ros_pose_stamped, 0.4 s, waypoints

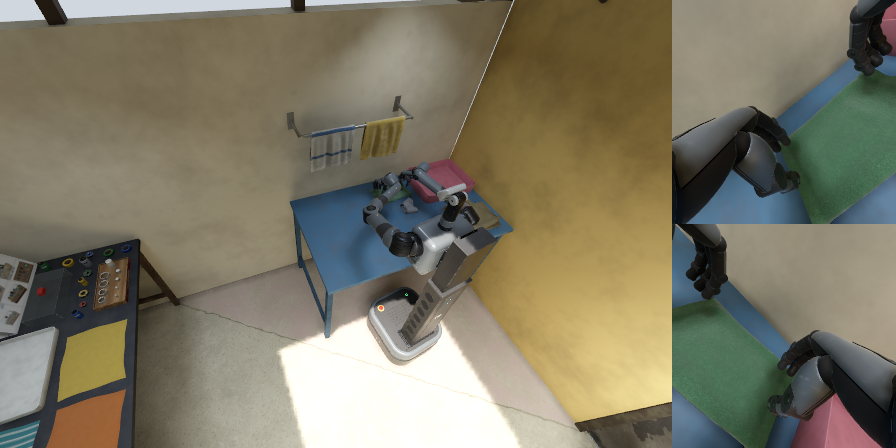R 668 -321 86, 0 0 -100, 99 10 0, 40, tips 17 18 124, 26 75 125, 6 76 125, -15 75 121. L 679 -126 83, 0 -1 -100, -99 15 0, 40, tips 17 -19 123, 26 -75 125, 6 -75 125, -15 -75 121. Base. Camera -480 945 1469, 56 -35 -75, -48 -87 5
right_pose: {position: {x: 0.6682, y: -0.3209, z: 0.0862}, orientation: {x: 0.669, y: 0.743, z: 0.000, w: 0.000}}
right_gripper: {position: 0.0404}
right_thumb: {thumb_x: 0.0170, thumb_y: 0.0183, thumb_z: 0.1236}
right_index: {index_x: 0.0261, index_y: 0.0748, index_z: 0.1250}
right_middle: {middle_x: 0.0056, middle_y: 0.0755, middle_z: 0.1246}
right_ring: {ring_x: -0.0151, ring_y: 0.0748, ring_z: 0.1205}
left_pose: {position: {x: 0.6791, y: -0.1256, z: 0.0833}, orientation: {x: 0.654, y: -0.757, z: 0.004, w: 0.002}}
left_gripper: {position: 0.0396}
left_thumb: {thumb_x: 0.0170, thumb_y: -0.0188, thumb_z: 0.1234}
left_index: {index_x: 0.0260, index_y: -0.0746, index_z: 0.1247}
left_middle: {middle_x: 0.0056, middle_y: -0.0753, middle_z: 0.1247}
left_ring: {ring_x: -0.0151, ring_y: -0.0755, ring_z: 0.1210}
base: {forward: 0.0000, left: 0.0000, turn_left: 0.000}

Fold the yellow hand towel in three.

right_pose: {position: {x: 0.6682, y: -0.3205, z: 0.1363}, orientation: {x: 0.669, y: 0.743, z: 0.000, w: 0.000}}
right_gripper: {position: 0.0405}
right_thumb: {thumb_x: 0.0165, thumb_y: 0.0184, thumb_z: 0.1237}
right_index: {index_x: 0.0261, index_y: 0.0755, index_z: 0.1246}
right_middle: {middle_x: 0.0056, middle_y: 0.0751, middle_z: 0.1242}
right_ring: {ring_x: -0.0150, ring_y: 0.0749, ring_z: 0.1205}
left_pose: {position: {x: 0.6784, y: -0.1254, z: 0.1333}, orientation: {x: 0.653, y: -0.757, z: 0.004, w: 0.002}}
left_gripper: {position: 0.0397}
left_thumb: {thumb_x: 0.0173, thumb_y: -0.0183, thumb_z: 0.1236}
left_index: {index_x: 0.0261, index_y: -0.0748, index_z: 0.1248}
left_middle: {middle_x: 0.0056, middle_y: -0.0752, middle_z: 0.1248}
left_ring: {ring_x: -0.0147, ring_y: -0.0756, ring_z: 0.1209}
